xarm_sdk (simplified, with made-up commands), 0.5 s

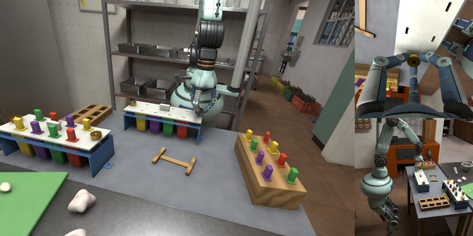R 350 91 126, 0 1 -100, -99 14 0, 23, tips 0 -20 146, 16 10 146, -16 9 146. Base. Camera 947 177 383, -86 -24 -45, -31 95 8
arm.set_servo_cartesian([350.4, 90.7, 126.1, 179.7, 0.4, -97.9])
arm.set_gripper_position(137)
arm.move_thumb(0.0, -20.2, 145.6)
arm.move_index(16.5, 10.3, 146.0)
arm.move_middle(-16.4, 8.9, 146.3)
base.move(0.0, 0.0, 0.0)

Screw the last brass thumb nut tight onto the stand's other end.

arm.set_servo_cartesian([350.3, 90.8, 122.6, 179.8, 0.4, -97.4])
arm.set_gripper_position(47)
arm.move_thumb(0.0, -6.3, 139.4)
arm.move_index(-3.2, 1.3, 135.9)
arm.move_middle(4.4, -2.5, 134.5)
base.move(-0.1, -0.2, 0.0)
